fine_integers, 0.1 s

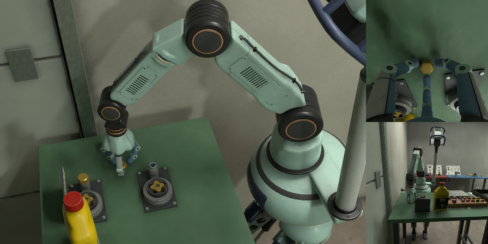R 458 -133 21, 0 0 -100, -75 66 0, 39, tips 0 -28 146, 24 14 146, -24 14 147. Base. Camera 507 820 1172, -17 -67 -72, -97 25 -1
45797,-13281,2094,-12945,28577,-25,3910,0,-2763,14629,2380,1366,14642,-2389,1377,14670,0,0,0

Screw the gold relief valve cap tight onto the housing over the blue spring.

45798,-13281,1794,-12908,28588,-30,3915,0,-2745,14707,2401,1420,14718,-2404,1377,14665,8,-1,3
